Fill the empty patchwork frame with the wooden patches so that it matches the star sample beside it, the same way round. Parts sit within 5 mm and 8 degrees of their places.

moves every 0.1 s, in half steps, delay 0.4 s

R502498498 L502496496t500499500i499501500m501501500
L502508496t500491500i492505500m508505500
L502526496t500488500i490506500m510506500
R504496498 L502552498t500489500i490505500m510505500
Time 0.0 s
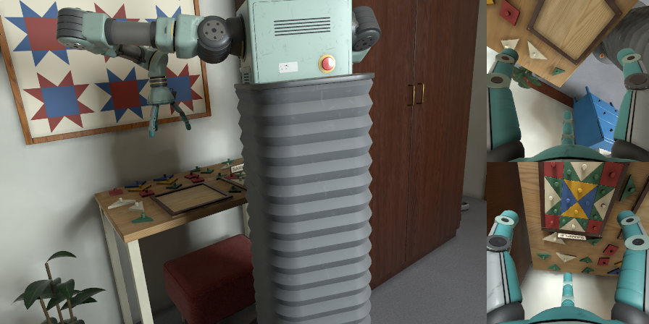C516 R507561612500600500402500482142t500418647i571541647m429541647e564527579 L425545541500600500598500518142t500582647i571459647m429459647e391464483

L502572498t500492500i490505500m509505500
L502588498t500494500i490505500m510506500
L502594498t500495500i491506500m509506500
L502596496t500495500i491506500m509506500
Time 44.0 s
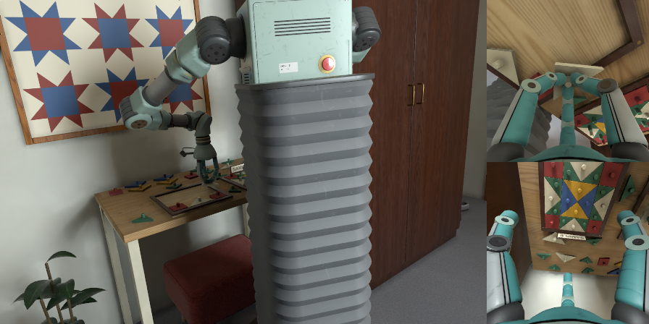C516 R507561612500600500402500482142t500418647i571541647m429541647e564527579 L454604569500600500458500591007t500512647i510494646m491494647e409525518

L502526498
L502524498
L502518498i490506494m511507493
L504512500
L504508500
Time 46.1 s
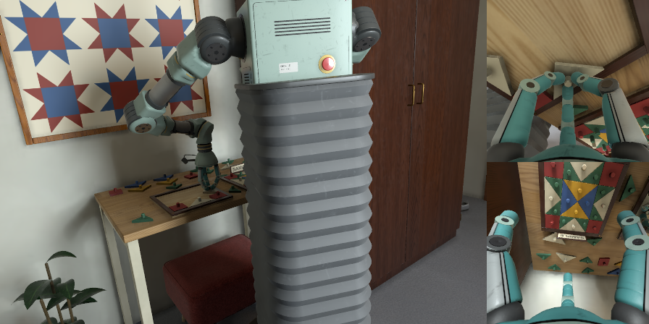C516 R507561612500600500402500482142t500418647i571541647m429541647e564527579 L454611569500600500458500591012t500515647i512493647m489493647e412529518

hold
hold
L502482498
L496464492
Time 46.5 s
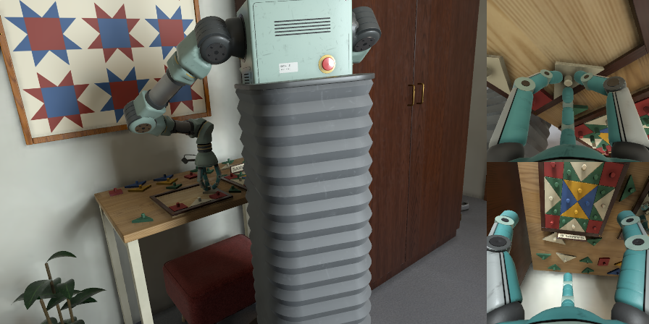C516 R507561612500600500402500482142t500418647i571541647m429541647e564527579 L454611569500600500458500591022t500520646i516491646m483490646e412529518

L478448474
L453444451
L429454423
L409468405
L402482393
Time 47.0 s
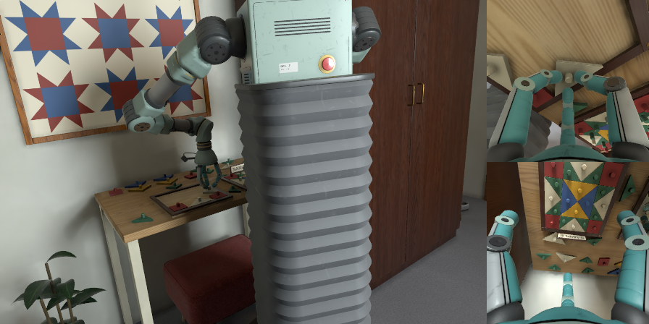C516 R507561612500600500402500482142t500418647i571541647m429541647e564527579 L454608568500600500458500591022t500520646i516491646m483490646e411528518

L396492388
L396496388
L396496390
L396498390
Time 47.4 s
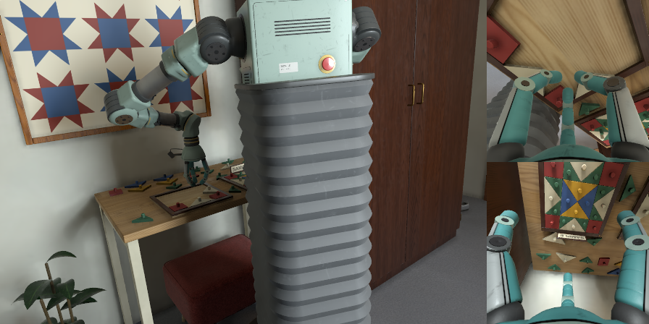C516 R507561612500600500402500482142t500418647i571541647m429541647e564527579 L441601556499600500458500591022t500520646i516491646m483490646e402520507

L398500390500500498500
L400504392
L406506399
L423506417
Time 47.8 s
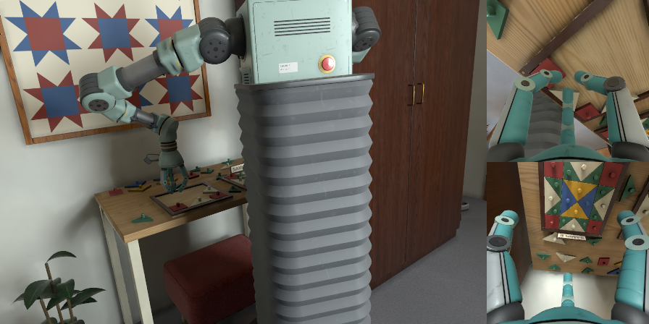C516 R507561612500600500402500482142t500418647i571541647m429541647e564527579 L424601538500600500458500591022t500520646i516491646m483490646e394507488

L443504439
L469502466
hold
hold
